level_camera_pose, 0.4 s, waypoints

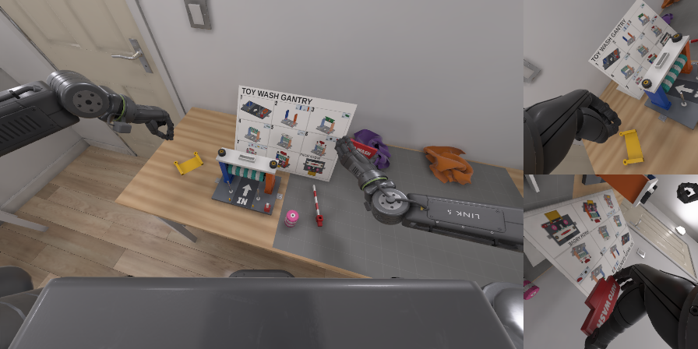R 289 402 356, 49 11 86, -87 -1 49, 81, tips 13 -14 101, 18 94 102, 4 93 104, -10 87 102, -24 85 88. L -278 368 377, -1 100 -1, -58 -1 -82, 0, tips 13 -38 102, 21 -43 105, 5 -43 105, -8 -35 51, -18 -34 46. Base. Head 0 56. Camera 622, 0 83 55, 100 0 0
R572601339549511586413499549081t500500500i500500500m500500500r500500500l500500500 L431592344499600499442499418000t500500500i500500500m500500500r500500500l500500500 B500500500 E500500

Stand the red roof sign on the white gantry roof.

R554599335532484593405499532081t499514503i500484505m500490502l500502499 Lt502498500i500501500m500502499r500500499
